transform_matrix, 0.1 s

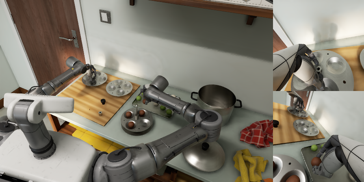R 692 -178 900, -5 13 -99, 89 45 1, 15, tips 15 28 134, 16 71 136, 7 47 74, -11 45 66. L 889 257 845, 4 -33 -94, -99 -13 0, 18, tips 16 -27 122, 18 -75 123, 7 -47 80, -11 -44 71. Base. Camera -237 -385 1768, 74 21 -64, 27 -96 -1
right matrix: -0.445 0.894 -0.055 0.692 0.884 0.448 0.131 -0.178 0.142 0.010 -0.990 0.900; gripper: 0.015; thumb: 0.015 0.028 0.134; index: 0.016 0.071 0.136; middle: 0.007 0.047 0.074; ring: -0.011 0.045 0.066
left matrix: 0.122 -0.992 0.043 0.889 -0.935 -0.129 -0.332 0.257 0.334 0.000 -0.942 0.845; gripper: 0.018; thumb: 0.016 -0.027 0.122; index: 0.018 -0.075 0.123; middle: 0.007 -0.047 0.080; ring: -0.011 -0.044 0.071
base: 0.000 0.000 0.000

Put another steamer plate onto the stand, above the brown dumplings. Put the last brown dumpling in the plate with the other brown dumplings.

right matrix: -0.497 0.865 -0.072 0.644 0.856 0.502 0.124 -0.189 0.143 0.001 -0.990 0.918; gripper: 0.000; thumb: 0.015 0.033 0.133; index: 0.017 0.066 0.135
left matrix: 0.120 -0.992 0.042 0.889 -0.935 -0.127 -0.331 0.257 0.334 0.000 -0.943 0.845
